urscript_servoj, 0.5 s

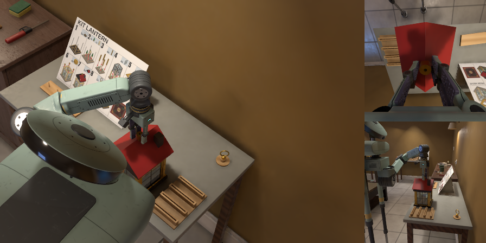R joints -85 106 55 125 56 106 141, 525 94 253, 1 0 -100, 19 98 0, 29. Torso joints 618. Base. Camera -302 -489 1504, 58 30 -75, 54 -84 8
servoj([-1.4894, 1.8574, 0.9643, 2.1823, 0.9725, 1.8541, 2.4622])
rq_move(193)
set_torso([0.618])
set_base([0.000, 0.000, 0.0000])

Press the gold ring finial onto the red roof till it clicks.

servoj([-1.4818, 1.8751, 0.9393, 2.1521, 0.9487, 1.8755, 2.4642])
rq_move(179)
set_base([0.000, 0.000, 0.0001])
